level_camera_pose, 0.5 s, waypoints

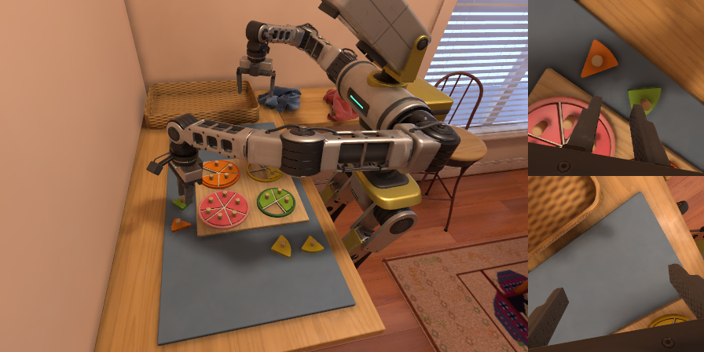R -11 471 1022, 0 100 0, 99 0 -16, 110. L -194 572 561, -10 99 -7, -59 0 81, 31. Base. Camera 1497, 3 66 75, 100 -4 0
R497618505500600500599500484110 L451643390490599493441500581031 B500500500

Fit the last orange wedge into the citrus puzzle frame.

L448648378490599493441500581031
